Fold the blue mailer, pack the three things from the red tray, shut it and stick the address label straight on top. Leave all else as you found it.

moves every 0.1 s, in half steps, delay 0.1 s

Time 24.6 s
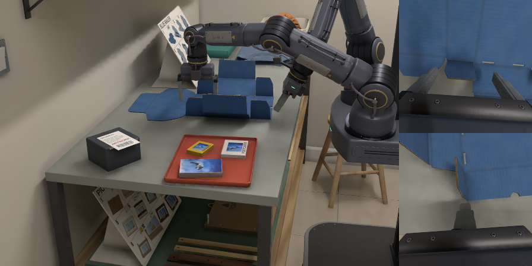C524 R558665680454588509519500598000e614551713 L491659692500600500598500482110e552589644

R489516502 L513518499
R488504504 L517502497
R488490504 L517490497
R489480502 L517484497
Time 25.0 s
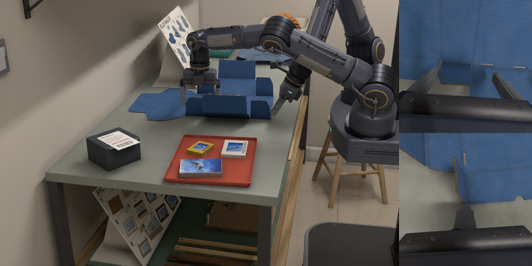C524 R555668680454588509519500598000e612552710 L493662691500600500598500482110e552589642

R483472503500500500500 L524478497
R474468506 L534474497499500497500
R463466508 L544472496498500492500
R454468510 L551472493497500486500
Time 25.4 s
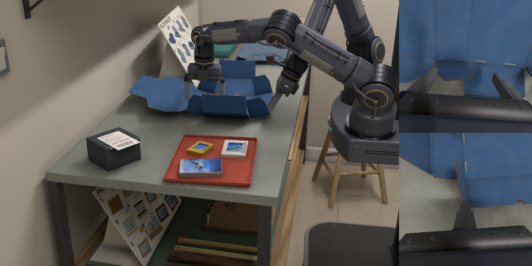C524 R552662681454589509519500598000e612551715 L497657690499600500598501482110e554584639

R450476512 L553476493497502483500
R452486510 L553484493495502482500
R456494511 L552494492497500486500
R459502513500500500500 L549502492
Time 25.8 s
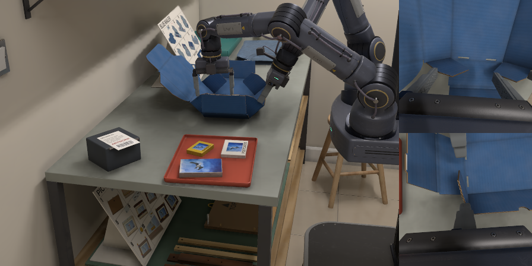C524 R543656682454588509518500598000e610552719 L507652689507600499598493482110e557579636

R468506512 L544508492499500497500
R473510511 L539514493501502503500
R474514509 L531518494502500508500
R479518510 L522520496500500510500
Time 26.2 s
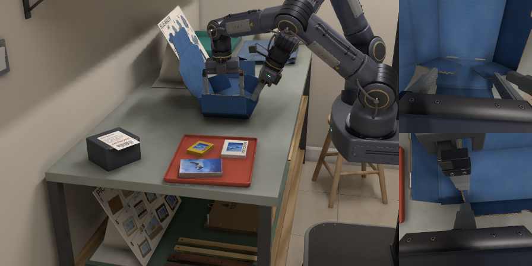C524 R537654683454588508518500598000e607553721 L515652687504600500598496482110e561573632

R487520508 L514520497500500507500
L510526500
L510528500
hold
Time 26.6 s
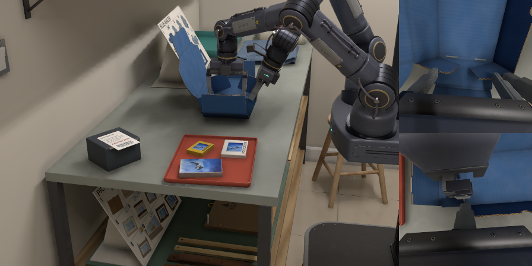C524 R536654683454588508518500598000e606553721 L516653687499600501598501482109e564570630

hold
R491518506500502500540 L509528501499500497460
R493516507500502500540 L509530501499500497460
R495512507502500501540 L509530501499500497460
R502502504502500501540 L509532501
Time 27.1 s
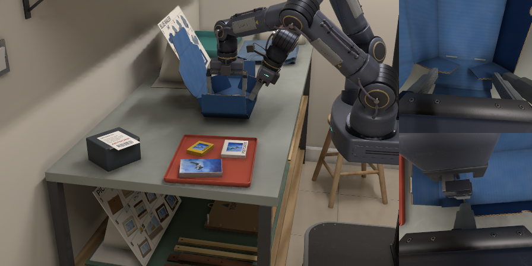C524 R536654683454588508519501598000e606553721 L516653687499600501598501482108e564570630

R523488501501500498540 L503530502500500500460
R545470502501500498535 L502526501501500503460
R562456509 L501520498501500503472
R563452529
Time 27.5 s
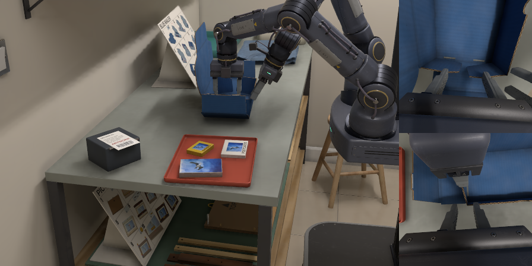C524 R540651683454588509518500598038e610551723 L516655687500600500598500482068e563571630

R558458557
R549466580498500499500
R536478603493500495500 L502510501
R525488616490500490500 L502510504
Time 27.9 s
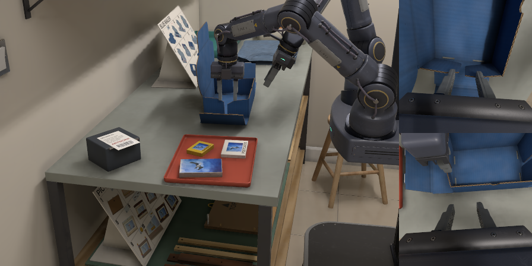C524 R552642694454588508518500598044e624546735 L517656687501600500598499482041e563571630

R520492623488500489500 L503510507
R520492623486500488500 L503510509
R520492623486498488500 L503510509
R520490623488498489500 L503510507
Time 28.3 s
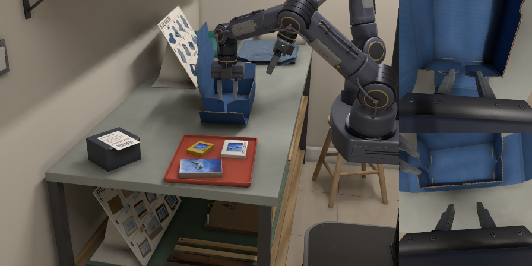C524 R557640719460592500518508598044e639546751 L517656688500600500598500482040e563571630

R518490619488498489500 L502510504
R518490619488498489500
R513494623486496488500
R503496619486496488500
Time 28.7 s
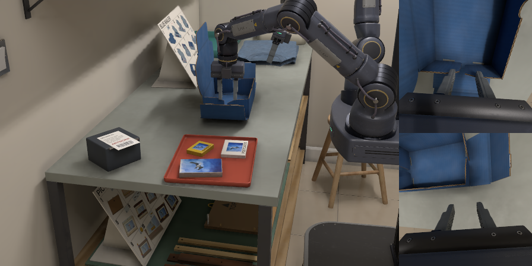C524 R561638746468594490518517597044e649547755 L517656689500600500598500482040e563571631

R481502613483496486500
R460506604480494486500
R435514591479494485500
R416520573479494485500
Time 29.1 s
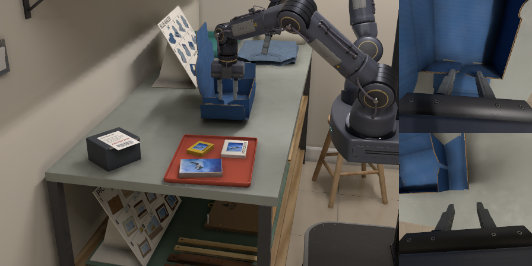C524 R557638770477594476518528594044e636550759 L517656689500600500598500482040e563571631

R407522558479494488500
R406524549479494488500
R424550533476494493500
R450580517471496500500
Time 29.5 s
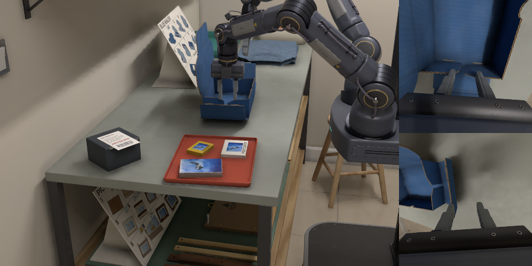C524 R538643784489591460517542589044e609565769 L517656689500600500598500482040e563571631

R475564507479500503500
R492524502 L503510499
R498500496499500502500
hold
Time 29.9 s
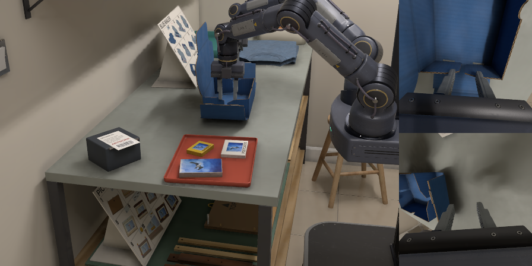C524 R531655787490584446516555582044e599579777 L517656689500600500598500482040e563571631

R501500498
R500510490492502502500
R496524481481502504500
R494526467471500504500
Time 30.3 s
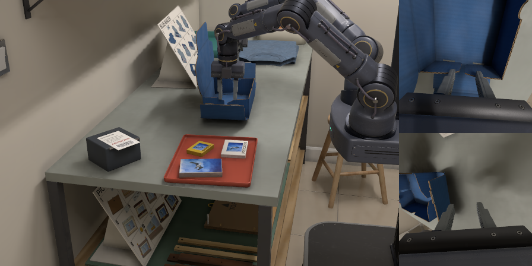C524 R531656786489582444515557581044e598580777 L517656689500600500598500482040e563571631

R492518451467500506500
R490512440468500507500
R489512432474500506500
R486516425482500502500
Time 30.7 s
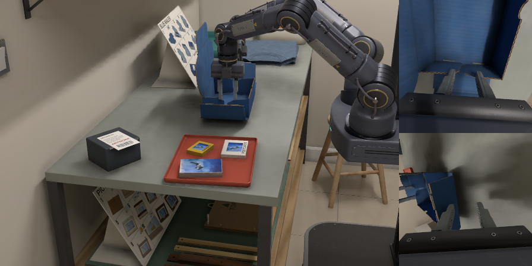C524 R529661777486567427513574566044e597587782 L517656689500600500598500482040e563571631

R487518423492500502500
R486504435497506505500
R486486454502512508500
R484468470505514511500
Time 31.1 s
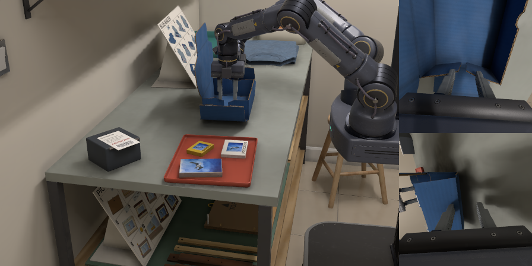C524 R526663763483560422512580559044e597586780 L517656689500600500598500482040e563571631

R483460471508516513500
R487462469510518514500
R492468466513520513500
R494478462519518511500
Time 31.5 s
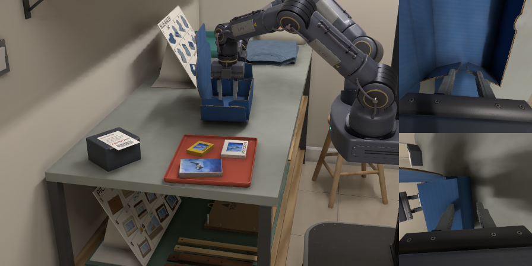C524 R523656756469561427512579561044e603576777 L517656689500600500598500482040e563571631

R494484462526514508500
R496492463533512508500
R497498466536512508500
R498510472540510505500
